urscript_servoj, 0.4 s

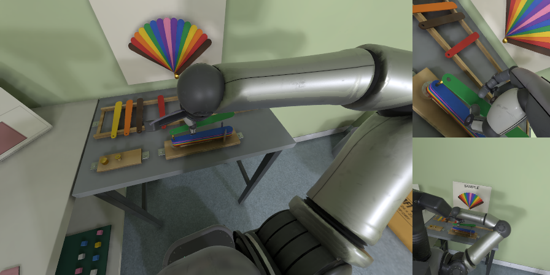R joints 153 48 63 131 -82 -77 82, 390 -79 88, 0 0 -100, 99 -10 0, 7, tips 14 24 91, 16 51 92, 6 38 53, -8 36 47. Torso joints 523. Base. Camera 121 -27 389, 58 -21 -79, -34 -94 0
servoj([2.6709, 0.8413, 1.1013, 2.2869, -1.4303, -1.3491, 1.4382])
rq_move(232)
set_thumb([0.014, 0.024, 0.091])
set_index([0.016, 0.051, 0.092])
set_middle([0.006, 0.038, 0.053])
set_ring([-0.008, 0.036, 0.047])
set_torso([0.523])
set_base([0.000, 0.000, 0.0000])

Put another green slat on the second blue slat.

servoj([2.6490, 0.8324, 1.0983, 2.2250, -1.3535, -1.3597, 1.4499])
rq_move(255)
set_thumb([0.015, 0.029, 0.089])
set_index([0.016, 0.046, 0.089])
set_base([0.000, 0.000, 0.0001])
